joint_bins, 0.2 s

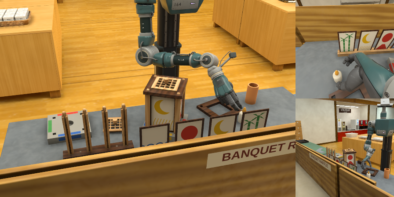R joints 11 4 -47 96 -18 -56 88, 504 139 94, 24 56 -79, 93 -37 3, 62, tips 15 8 124, 24 85 126, 6 85 125, -10 40 66, -22 39 60. Torso joints 790. Base. Camera 1522 -503 800, -83 20 -51, 23 97 0

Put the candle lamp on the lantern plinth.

130 125 128 115 129 136 129 162 128 128 128 128 128 128 128 127 128 128 128 128 128 128 128 128 128 128 128
